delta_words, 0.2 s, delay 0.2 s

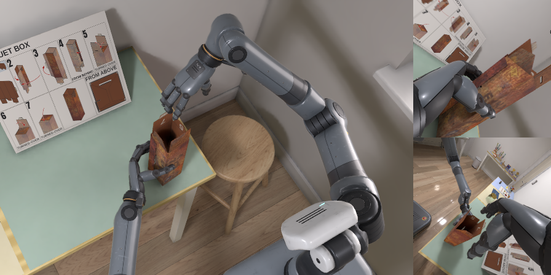R 102 1092 669, 0 100 1, -77 0 -64, 94, tips 17 -9 123, 29 102 125, 6 102 125, -18 102 122. L 39 1324 619, 76 1 64, 64 3 -76, 74, tips 16 3 124, 27 -88 125, 6 -87 125, -16 -87 121. Base. Camera 1482, 12 88 46, 99 -13 0

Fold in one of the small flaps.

R left 24 down 21 near 26 tipaway 0 close 1t500501500i500500500m500500500r500500500 L down 5 tipnear 1 close 15t500489502i500503500m500507499r500504500 B500500500
